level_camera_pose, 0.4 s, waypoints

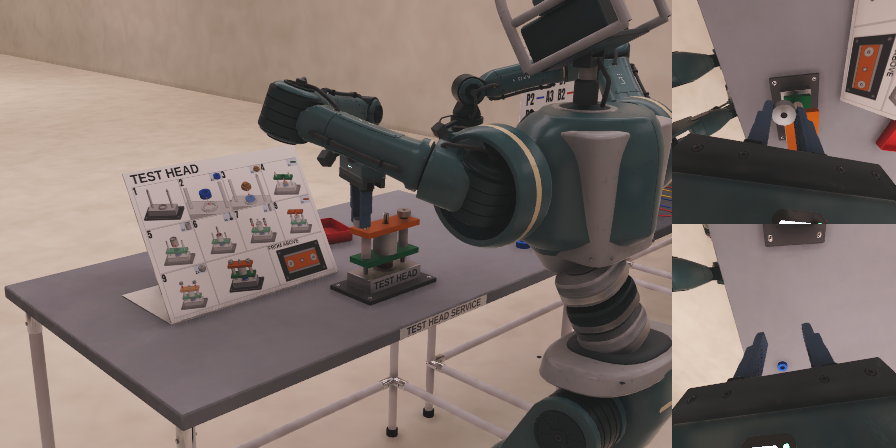R 281 440 1705, 0 100 0, -79 0 61, 46. L 50 455 1501, 0 100 1, -39 -1 92, 28. Base. Camera 628, 0 30 95, 100 0 0
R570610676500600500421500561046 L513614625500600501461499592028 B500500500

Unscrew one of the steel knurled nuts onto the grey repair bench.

R561610670500600500421500561046 L509620611500600500541500591000
